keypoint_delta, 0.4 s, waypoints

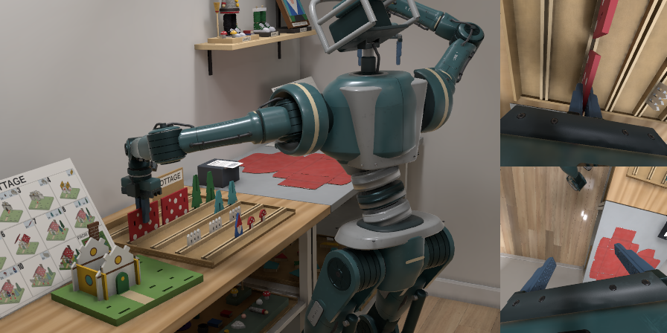R 408 252 2197, 0 100 1, -100 0 8, 110. L -329 639 1845, 0 100 0, 86 0 -51, 6. Base. Camera 1510, -1 26 97, 100 3 0

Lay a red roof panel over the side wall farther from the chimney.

R500500500 L501421465473500499480497488 B500500500
